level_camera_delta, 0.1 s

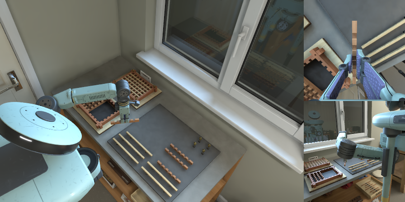R -113 1143 872, -1 100 -1, 17 -1 -99, 9. Base. Camera 1250, 3 75 66, 100 -4 0

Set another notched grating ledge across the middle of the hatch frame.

R459500535500481501491 B500500500
